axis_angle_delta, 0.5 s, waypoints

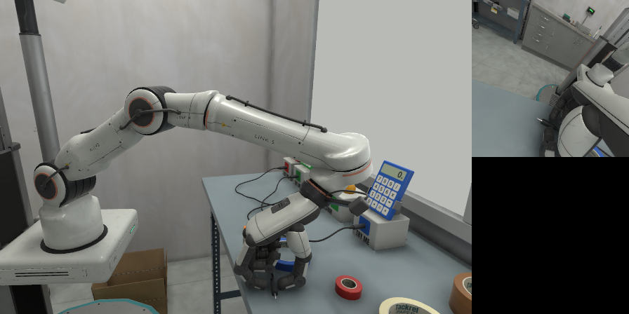R 582 -287 -3, 0 -11 -99, -100 6 0, 6, tips 24 47 154, 25 87 156, 9 62 105, -14 57 94, -30 55 84. Base. Camera 493 -757 401, 4 96 -27, 100 -4 0

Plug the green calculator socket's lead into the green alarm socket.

position: 0.0 0.1 -0.3; rotation: 0.88 -0.30 0.37 0.2; gripper: 0.0; thumb: 0.0 0.5 0.1; index: 0.0 -0.6 0.1; middle: 0.0 0.0 0.0; ring: 0.0 0.0 -0.1; little: 0.0 0.0 0.0
base: 0.0 0.0 0.0
